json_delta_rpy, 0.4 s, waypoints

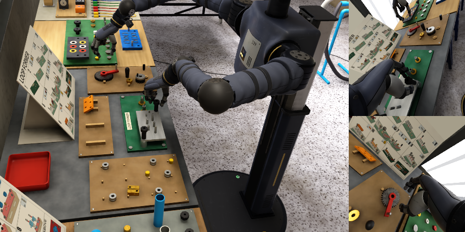R 620 -366 112, 0 0 -100, 99 16 0, 42, tips 15 18 124, 24 75 125, 6 75 125, -10 40 66, -21 39 60. L 449 -18 84, -1 0 -100, -75 67 1, 30, tips 15 -24 124, 24 -69 125, 7 -69 125, -10 -40 66, -21 -39 59. Base. Camera 685 1108 890, -21 -77 -60, -97 21 8

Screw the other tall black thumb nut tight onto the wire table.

{"right": {"position": {"x": 0.1, "y": -0.3, "z": -0.3}, "rotation": {"roll": 0.2, "pitch": 0.0, "yaw": -0.1}, "index": {"index_x": 0.0, "index_y": 0.4, "index_z": 0.6}, "middle": {"middle_x": 0.0, "middle_y": -0.3, "middle_z": 0.6}, "ring": {"ring_x": -0.2, "ring_y": -0.4, "ring_z": -0.6}, "little": {"little_x": 0.7, "little_y": -0.1, "little_z": -0.5}}, "left": {"position": {"x": 1.1, "y": -0.7, "z": -0.1}, "rotation": {"roll": 0.0, "pitch": -0.3, "yaw": 49.2}, "grip": 0.32, "thumb": {"thumb_x": 1.0, "thumb_y": 0.5, "thumb_z": 0.0}, "index": {"index_x": 0.1, "index_y": -0.2, "index_z": 0.0}, "middle": {"middle_x": 0.0, "middle_y": 0.1, "middle_z": 0.0}, "ring": {"ring_x": -0.4, "ring_y": -0.4, "ring_z": -0.1}, "little": {"little_x": 0.4, "little_y": 0.0, "little_z": 0.2}}, "base": {"forward": -0.1, "left": 0.0, "turn_left": 0.0}}
